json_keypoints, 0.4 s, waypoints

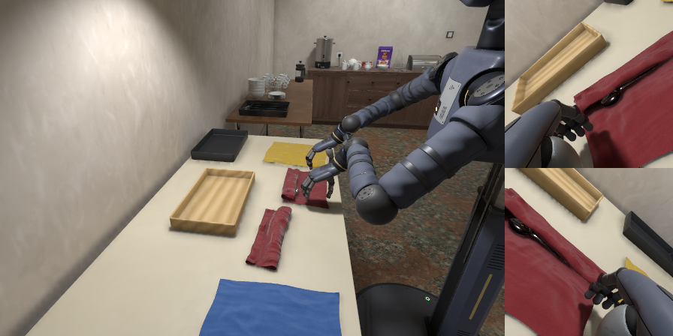R 466 -220 845, 1 0 -100, 99 13 1, 59, tips 15 9 124, 21 83 125, 4 83 125, -13 84 122, -27 86 109. L 445 10 845, 1 0 -100, -99 -13 -1, 59, tips 15 -9 125, 21 -83 125, 4 -84 125, -12 -84 122, -27 -86 109. Base. Camera 375 970 1409, 29 -85 -44, -95 -32 -1
{"right": {"points": [465.3, -220.3, 964.8, 427.2, -225.6, 844.4, 505.5, -215.2, 845.1], "thumb": [15.2, 9.5, 124.2], "index": [21.2, 83.4, 125.3], "middle": [4.4, 83.4, 124.9], "ring": [-12.8, 84.2, 122.0], "little": [-27.3, 86.3, 109.4]}, "left": {"points": [444.1, 10.4, 964.7, 405.8, 4.9, 844.4, 484.3, 15.3, 845.0], "thumb": [15.4, -9.5, 124.8], "index": [21.1, -83.4, 125.2], "middle": [4.1, -83.8, 125.4], "ring": [-12.0, -83.9, 122.1], "little": [-27.3, -86.2, 109.4]}, "base": [0.0, 0.0, 0.000]}

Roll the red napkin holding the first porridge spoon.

{"right": {"points": [459.0, -222.1, 934.2, 421.3, -227.3, 813.8, 499.4, -217.0, 814.6], "index": [21.2, 83.5, 125.3], "middle": [4.4, 83.5, 124.9], "ring": [-12.8, 84.4, 122.0], "little": [-27.8, 85.6, 109.5]}, "left": {"points": [442.0, 12.2, 934.0, 404.0, 6.9, 813.6, 482.3, 17.2, 814.4], "thumb": [15.5, -9.5, 124.8], "index": [21.1, -83.6, 125.2], "middle": [4.1, -83.9, 125.4], "ring": [-12.0, -84.1, 122.1], "little": [-27.2, -86.2, 109.4]}}
